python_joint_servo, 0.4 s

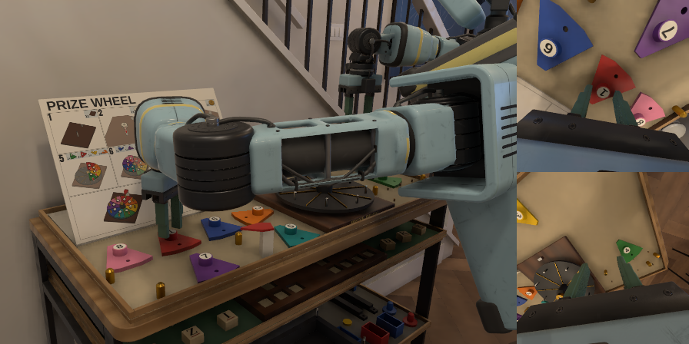R joints 137 31 -93 95 -75 95 -101, 519 -140 190, -1 0 -100, -26 -97 0, 50. L joints 107 75 -79 98 87 -89 -127, 480 474 41, 0 0 -100, -50 87 0, 38. Torso joints 367. Base. Camera -234 851 408, 73 -61 -30, -64 -77 2
right.servo_j([2.388, 0.549, -1.619, 1.653, -1.307, 1.661, -1.768])
right.gripper.move(0.050)
left.servo_j([1.868, 1.306, -1.384, 1.707, 1.510, -1.549, -2.225])
left.gripper.move(0.038)
torso.move(0.367)
base.move(0.000, 0.000, 0.000)

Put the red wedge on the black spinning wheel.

left.servo_j([1.846, 1.305, -1.391, 1.706, 1.501, -1.523, -2.225])
